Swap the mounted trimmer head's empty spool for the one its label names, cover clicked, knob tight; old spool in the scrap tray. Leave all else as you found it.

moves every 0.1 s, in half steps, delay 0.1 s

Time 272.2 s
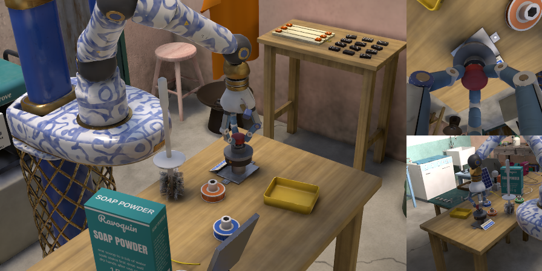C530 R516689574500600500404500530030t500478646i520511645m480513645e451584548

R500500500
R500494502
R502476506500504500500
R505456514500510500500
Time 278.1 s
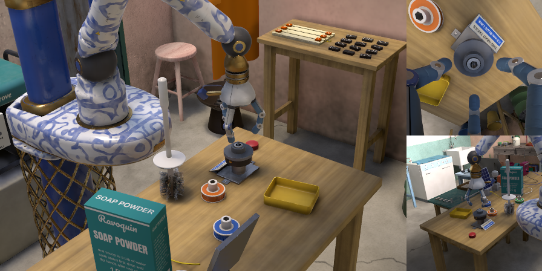C530 R516684575500600500548500588071t500456647i538521646m463522646e452570569

R500500500
Rt500503500i498499500m502499500
R498510500t500505500i496498500m504498500
R498522500t500505500i496498500
R498534500t500505500i496498500m504498500
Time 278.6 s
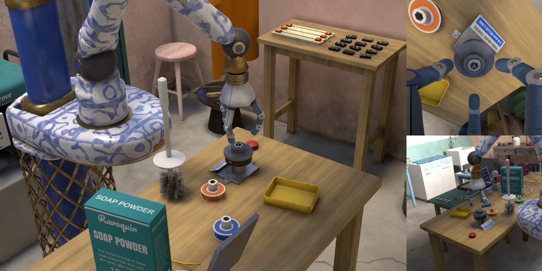C530 R516686575500600500548500588065t500460647i535520647m465520646e453570569

R500538498t500505500i496498500m504497500
R500536500t500505500i496498500m504497500
R500530500500500500500t500505500i496497500m504498500
R498522502t500505500i496497500m504498500
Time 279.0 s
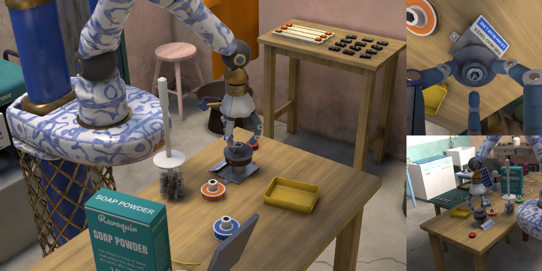C530 R516692574500600500548500588056t500465647i531518647m469518646e457574567

R500512500t500505500i496498500m504498500
R500504500t500505500i496498500m504498500
Rt500505500i496498500m504498500
Rt500505500i496498500m504498500
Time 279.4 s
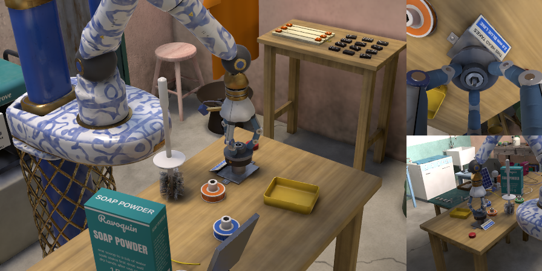C530 R516696574500600500548500588043t500472647i526515647m474515646e459575566

Rt500505500i496498500m504498500
R500500500t500499500i496498500m504498500
Rt500499500i496498500m501499500
Rt500507497i493496497m507496497
Rt500521491i478487488m522487488
